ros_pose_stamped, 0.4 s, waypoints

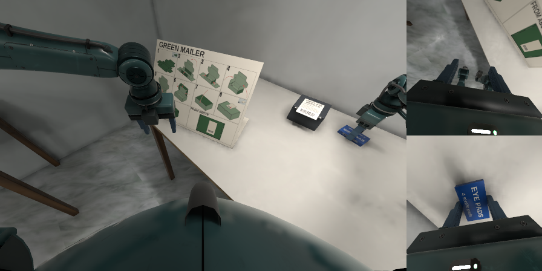R 513 -601 17, 0 0 -100, -50 86 0, 56. L 430 129 132, 14 1 -99, 7 -100 0, 70. Base. Head 0 49. Camera 107 0 470, 66 0 -75, 0 -100 0
right_pose: {position: {x: 0.5125, y: -0.6012, z: 0.0166}, orientation: {x: -0.261, y: 0.965, z: -0.002, w: 0.002}}
right_gripper: {position: 0.0557}
left_pose: {position: {x: 0.4303, y: 0.1292, z: 0.1320}, orientation: {x: -0.997, y: -0.036, z: -0.071, w: 0.002}}
left_gripper: {position: 0.0696}
base: {forward: 0.0000, left: 0.0000, turn_left: 0.000}
head: {pan: -0.002, tilt: 0.851}

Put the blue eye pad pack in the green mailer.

right_pose: {position: {x: 0.5126, y: -0.6010, z: 0.0390}, orientation: {x: -0.262, y: 0.965, z: -0.002, w: 0.002}}
right_gripper: {position: 0.0492}
